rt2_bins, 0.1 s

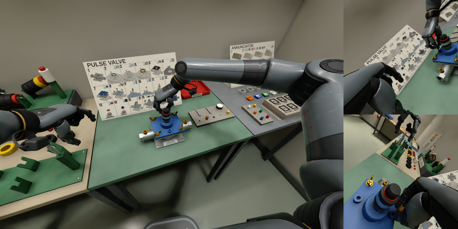R 562 -33 132, 1 4 -100, 0 100 4, 6, tips 17 35 123, 24 56 125, 6 60 124, -14 43 56. L 418 242 219, 19 -5 -98, -95 24 -20, 46, tips 17 -4 124, 27 -89 125, 6 -44 75, -13 -40 66. Base. Head -8 45. Camera 130 -11 536, 70 -10 -71, -14 -99 0

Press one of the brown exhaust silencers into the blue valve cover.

0 127 128 126 130 131 128 255 128 128 128 128 128 128 128 128 128 128 128 128 128 128 128 128 128 128 132 128 128 128 128 128 128 128 128 128 128 128 128 128 128 128 128 128
